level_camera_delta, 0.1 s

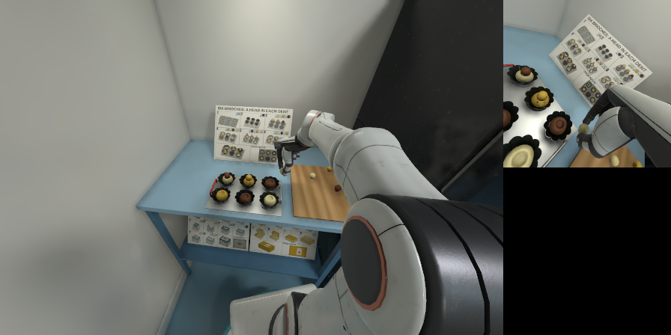R 139 473 573, 0 100 -1, -23 1 97, 9, tips 22 44 176, 22 86 178, 9 63 94, -14 59 84, -31 58 76. Base. Head -10 39. Camera 1441, 0 63 78, 100 0 0

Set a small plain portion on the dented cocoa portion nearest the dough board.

R463504498500500501491t501505499i500496499m500500500r500500500l501500500
